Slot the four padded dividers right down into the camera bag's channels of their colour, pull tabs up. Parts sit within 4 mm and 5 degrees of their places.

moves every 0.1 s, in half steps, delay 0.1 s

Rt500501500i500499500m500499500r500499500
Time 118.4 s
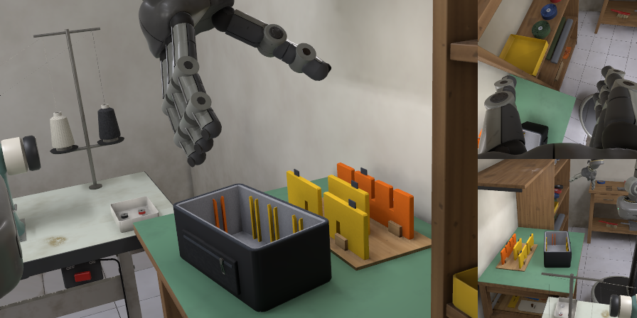C518 R499530405556573461426524437152t500408676i530590678m500590678r470590678e393429381

R500502506504502500500t500509500i500491500m500491500r500491500
R501506518510504500500t500512500i500488500m500488500r500488500
R503514536520508499500t500511499i500489499m500489499r500489499
R502520552530512499500t500508499i500490499m500490499r500490499
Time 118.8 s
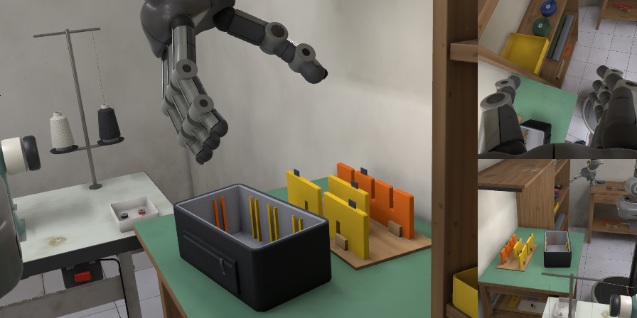C518 R500532409555576465424529442136t500419676i530578678m500578678r470578678e394429382

R502524570540516499500t500507500i500489500m500489500r500489500
R501526584548520502500t500506500i500488500m500488500r500488500
R501522594552522504500t500507500i500488500m500488500r500488500
R501516596552522504500t500507499i500488500m500488500r500488500
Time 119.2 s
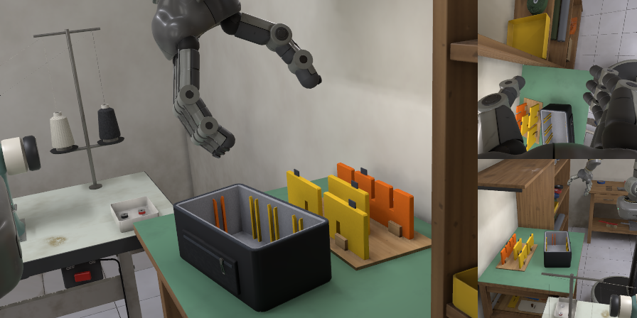C518 R500537427551585484416544467114t500427676i530564678m500564678r470564678e398428385

R499510596552522506500t500508499i500488500m500488500r500488500
R497506598552522508500t500509499i500488500m500488500r500488500
R497502598550522512500t500510500i500488500m500488500r500488500
R495500598550522514500t500511500i500488500m500488500r500488500
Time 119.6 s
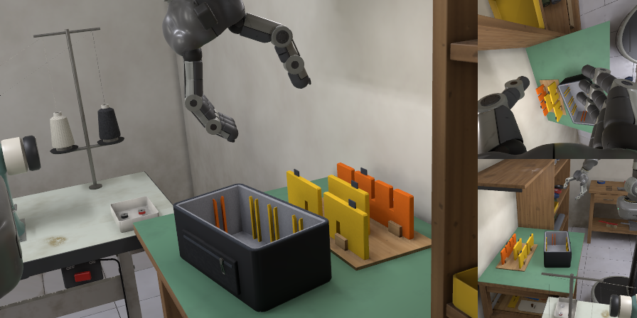C518 R499539449545589508411545499090t500436676i530549678m500549678r470549678e402428388

R493500592548522514500t500511500i500488500m500488500r500488500
R493498580542520511500t500511500i500488500m500488500r500488500
R496498560532514509500t500510500i500488500m500488500r500488500
R497500540522508507500t500512500i500488500m500488500r500488500
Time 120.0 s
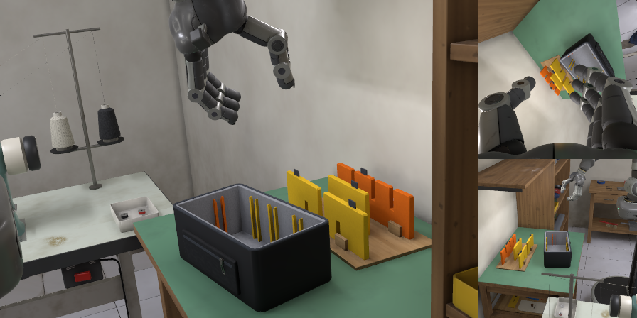C518 R497539467539588528409533525064t500448676i530535678m500535678r470535678e406428392

R497500522512504504500t500512500i500495500m500495500r500495500
Rt500512500i500495500m500495500r500495500
Rt500512500i500496500m500496500r500496500
Rt500512500
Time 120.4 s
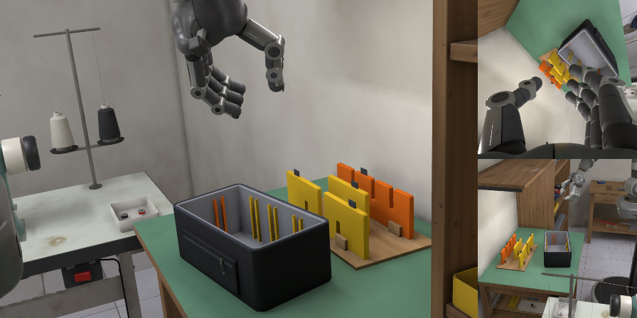C518 R497539470538587532409530528043t500462676i530527678m500527678r470527678e406428393

Rt500501500i500499500m500499500r500499500
R500502500t500510497i500494498m500494498r500494498
R500512500t500505500i500499500m500499500r500499500e500512500
R500526500t500504500i500501500m500501500r500501500e500526498
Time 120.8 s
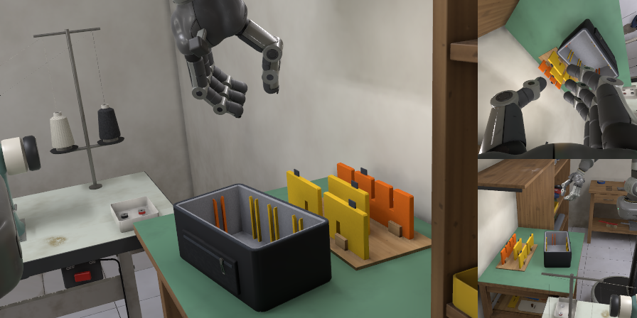C518 R497540470538587532409530528029t500470675i530523677m500523677r470523677e406429393

R500538500i500501500m500501500r500501500e500538498
R500546500t500510497i500495499m500495499r500495499e500542502
R500552498t500501501i500501501m500501501r500501501e502542504
R500546500t500505499i500498500m500498500r500498500e502540502
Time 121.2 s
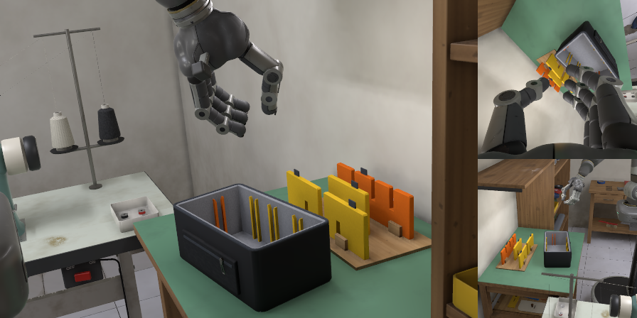C518 R497550470538587532409530528024t500475674i530522677m500522677r470522677e407438393

R500540502t500497502i500503501m500503501r500503501e500540500
R502538498e498540498
R500540498t500497501e498540498
R500540500e498540498
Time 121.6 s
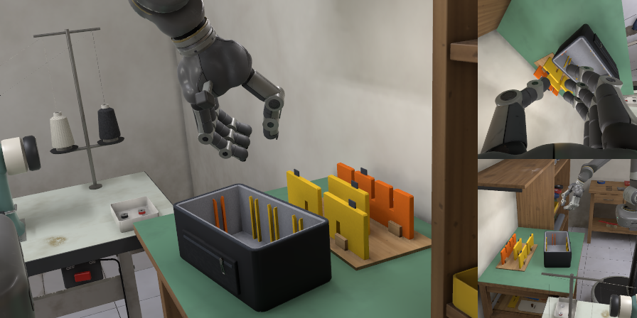C518 R497559470538587532409530528028t500473676i530525678m500525678r470525678e407447393

R500542500r500501500e500542500
R500540500e498542498
R500542500e498542498
R500540500e498542498
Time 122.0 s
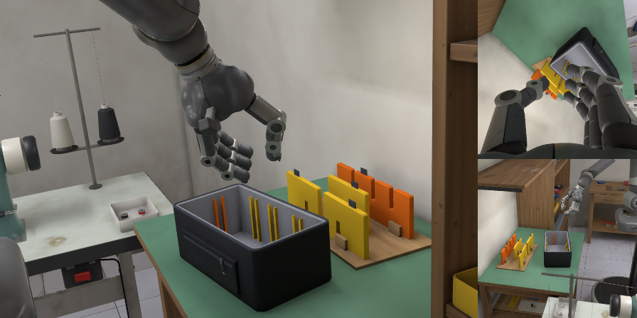C518 R497568470538587532409530528029t500472676i530525678m500525678r470525678e407456393

R500540500e498542500
R500534500e496542496
R500526500e496536494
R500512500
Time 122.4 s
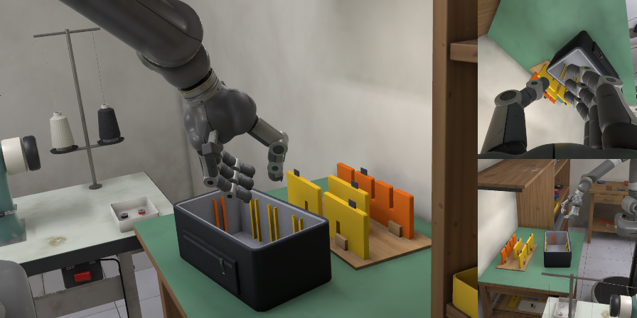C518 R497576470538587532409530528029t500472676i530525678m500525678r470526678e406465393

hold
hold
hold
hold
hold
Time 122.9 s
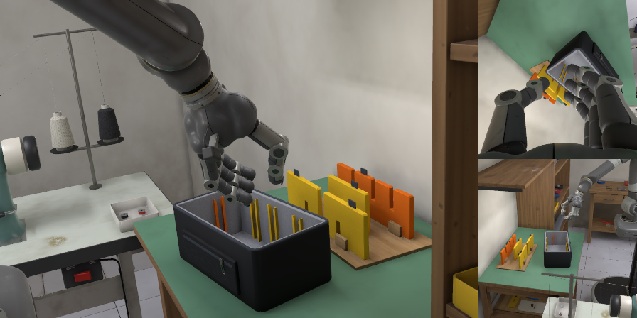C518 R497576470538587532409530528029t500472676i530525678m500525678r470526678e406466393

B500500505
B499500515
B499500528
R498500502 B498500540
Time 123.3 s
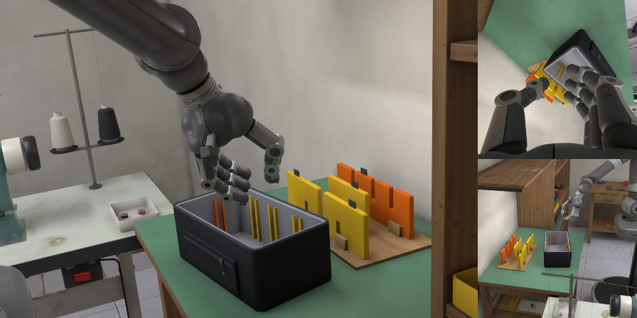C518 R493576474537587533408530524029t500472676i530525678m500525678r470526678e406466393

R498500502 B498500551
B497500559
R498500500 B497500567
B497500572
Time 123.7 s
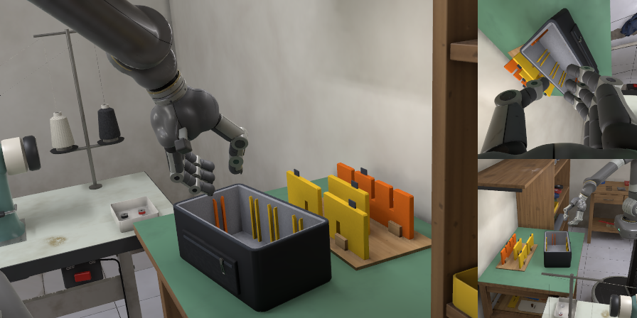C518 R474576491530587539405530508029t500472676i530525678m500525678r470526678e403466396

R498500502 B497500575
B496500576
B496500574
B497500571
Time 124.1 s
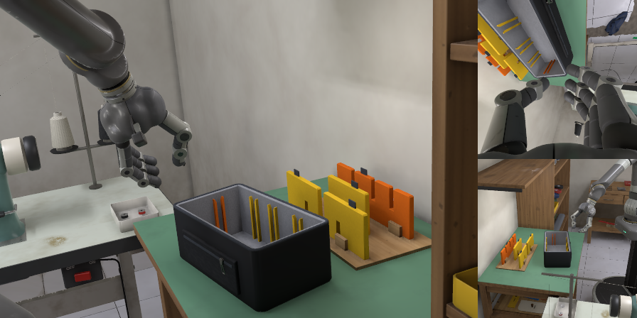C518 R446576507521587545406530486029t500472676i530525678m500525678r470526678e398466398

B497500566
R502500500 B497500559
B498500550
R502500498 B498500539
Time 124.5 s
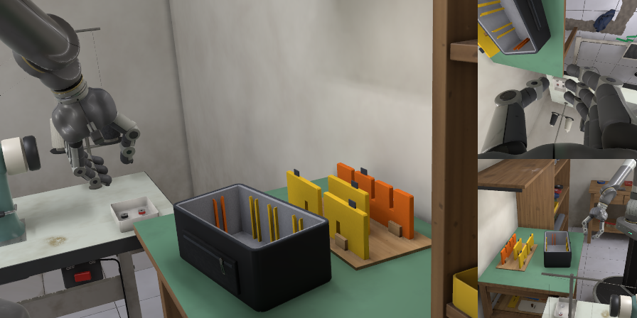C518 R421576515512587548410530469029t500472676i530525678m500525678r470526678e394466399

B498500527
R502500498 B499500515
R502500500 B503500507
B512500509
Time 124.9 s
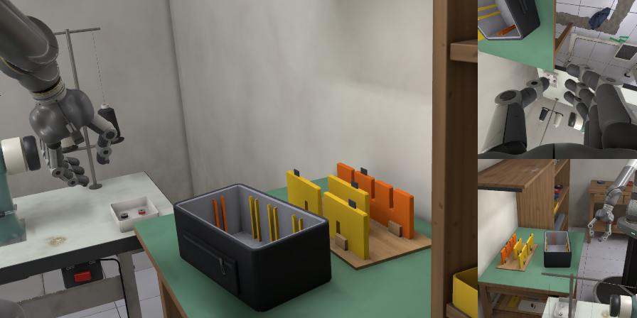C518 R414576516509587549412530464029t500472676i530525678m500525678r470526678e393466399

R502500502 B524500518
B537501527
R500502502 B548501536
B556502541
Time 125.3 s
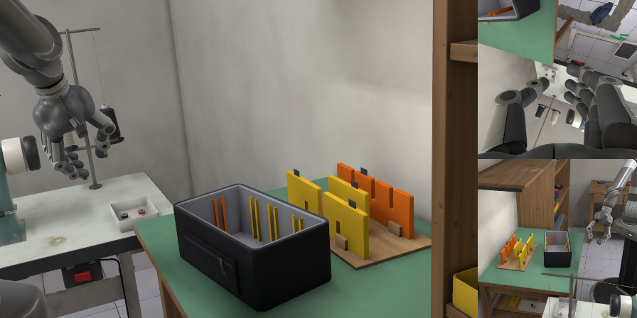C518 R409576532505587550415530457029t500472676i530525678m500525678r470526678e398466413

R498502502 B560502546
B561502546
B559502544
B554502541
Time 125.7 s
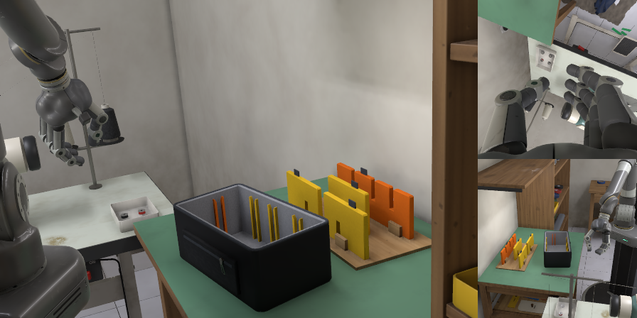C518 R397576559498587550422530445029t500472676i530525678m500525678r470526678e402466440

B545502535
R500498498 B533501526
B521501515
R504498496
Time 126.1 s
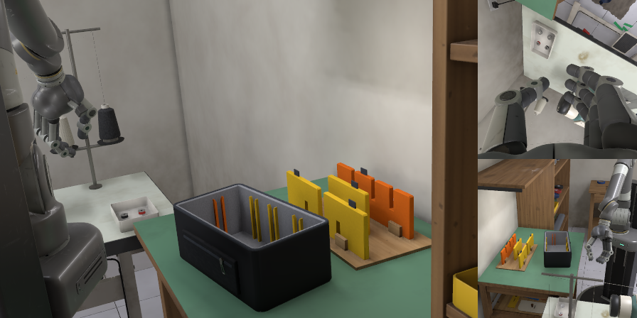C518 R388576574494587549427530439029t500472676i530525678m500525678r470526678e403466456

R502498498
hold
hold
hold
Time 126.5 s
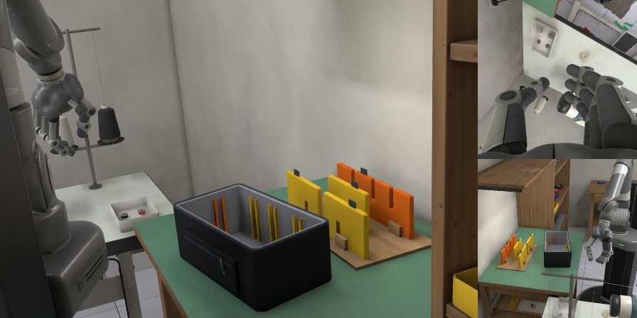C518 R388576574494587549427530439029t500472676i530525678m500525678r470526678e403466456

hold
R502500500
R510500506498506502500
R520498513498512502500
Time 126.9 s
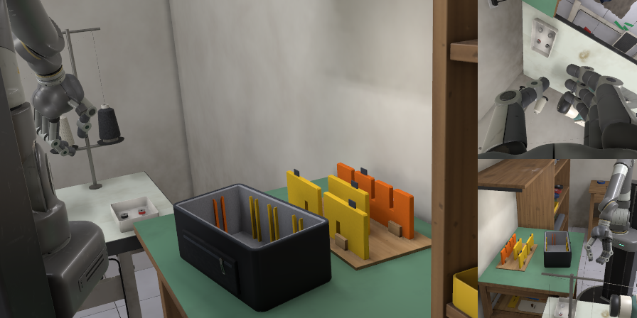C518 R389576574495587549425529440029t500472676i530525678m500525678r470526678e403466456

R533496523496522504500
R549496530494532508500
R569496540494542510500
R583496543492550510500
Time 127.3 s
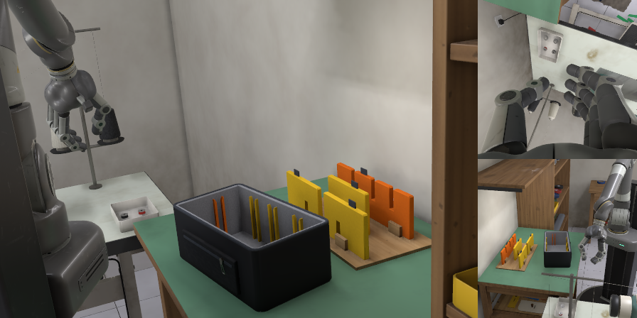C518 R400575581501589546412523458030t500472676i530525678m500525678r470526678e402466463

R593498541492556512500
R599500537492558512500
R603502532494558512500
R605504526494558512500
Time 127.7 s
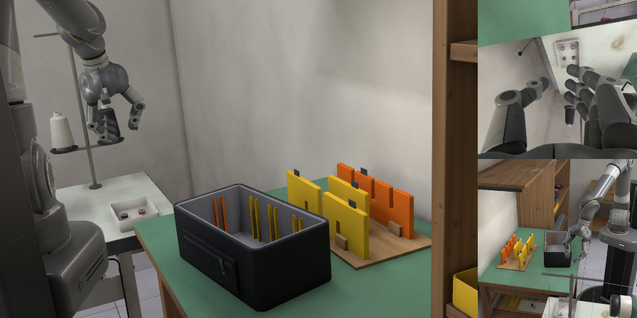C518 R421575589511592537401512498030t500472676i530525678m500525678r470526678e401469475

R607504518496558512500
R608506514496558510500
R608506508498558510500
R608508506498558510500
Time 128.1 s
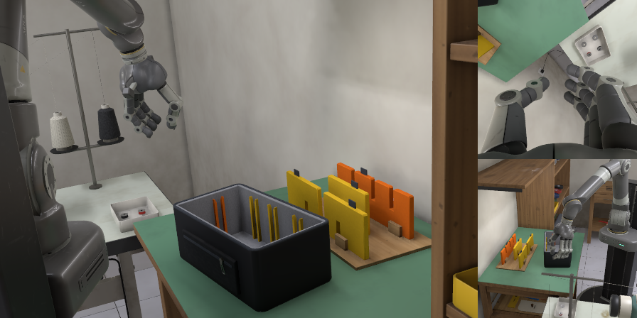C518 R445577592517595527409504541030t500472676i530525678m500525678r470526678e403473488

R610508502498558510500e512528558
R610510498498558510500e516530559
R608510494500558510500e524532557
R610510492502558510500e530534555
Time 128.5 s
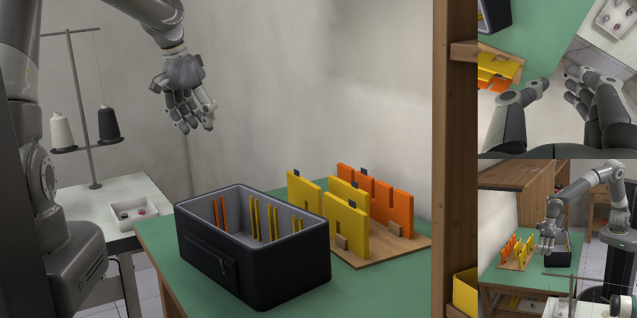C518 R469579592519597517436498577030t500472676i530525678m500525678r470526678e407480501

R608510488502558510500
R609512486500558508500
R607512482500558508500
R605512478502558508500
